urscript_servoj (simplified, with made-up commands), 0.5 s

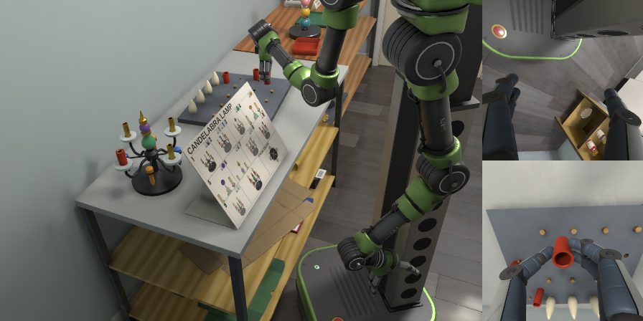R joints 64 7 108 -31 -88 -134, 227 -650 910, 0 0 -100, 45 89 0, 19, tips 0 -20 145, 12 16 147, -12 16 146. L joints 1 -25 71 -1 -109 -1, 20 222 594, -39 0 -92, -92 0 39, 126, tips 0 75 145, 12 -74 147, -12 -74 147. Torso joints 650. Base. Camera 559 1006 1810, -9 -78 -62, -98 17 -7
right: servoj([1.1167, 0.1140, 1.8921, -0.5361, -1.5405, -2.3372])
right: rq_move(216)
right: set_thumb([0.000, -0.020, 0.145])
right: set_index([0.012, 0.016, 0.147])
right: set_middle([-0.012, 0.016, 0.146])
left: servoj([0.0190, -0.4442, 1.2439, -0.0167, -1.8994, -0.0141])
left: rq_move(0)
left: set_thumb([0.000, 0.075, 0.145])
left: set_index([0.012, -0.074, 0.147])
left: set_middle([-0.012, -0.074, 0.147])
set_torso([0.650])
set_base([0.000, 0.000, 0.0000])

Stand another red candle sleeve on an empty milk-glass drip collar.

right: servoj([0.9303, 0.1680, 2.1630, -0.5823, -1.8383, -2.4828])
right: rq_move(247)
right: set_thumb([0.000, -0.011, 0.142])
right: set_index([0.012, 0.009, 0.144])
right: set_middle([-0.012, 0.011, 0.144])
left: servoj([0.0198, -0.4443, 1.2441, -0.0173, -1.8995, -0.0148])
set_base([0.000, 0.000, 0.0001])
